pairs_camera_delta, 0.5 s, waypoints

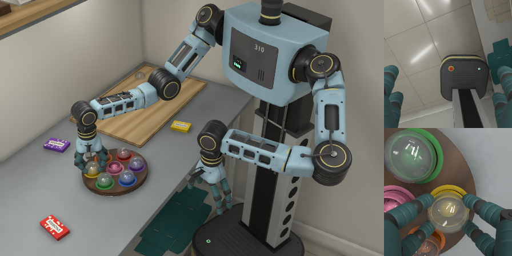R -346 132 1497, -2 80 59, -98 11 -17, 32, tips 19 -24 131, 19 24 130, -19 25 131, -19 -24 130. L 52 198 1276, -2 80 59, -64 -47 61, 112, tips 19 66 131, 19 -66 131, -19 -66 131, -19 66 131. Base. Camera 1051, 2 -80 -59

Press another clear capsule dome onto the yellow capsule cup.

R: position x=+0 y=+1 z=+1 grip=+13 thumb thumb_x=+0 thumb_y=-9 thumb_z=+0 index index_x=+0 index_y=+8 index_z=+0 middle middle_x=+0 middle_y=+9 middle_z=+0 ring ring_x=+0 ring_y=-9 ring_z=+0 | L: position x=+0 y=+0 z=+0 | base forward=+0 left=+0 turn_left=+0.0
